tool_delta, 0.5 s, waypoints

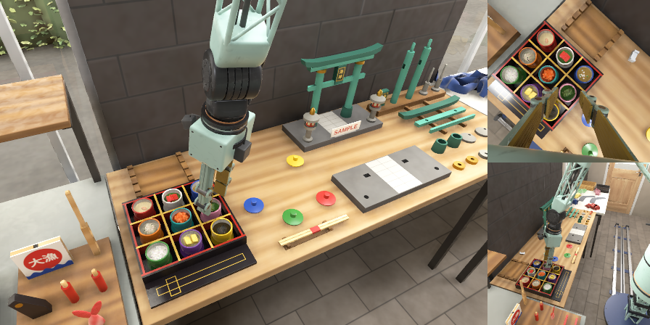R -68 586 546, -15 99 9, 49 0 87, 59. Base. Camera 1468, 1 66 75, 100 -1 0

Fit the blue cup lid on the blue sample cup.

R438570495500482500477 B500500500
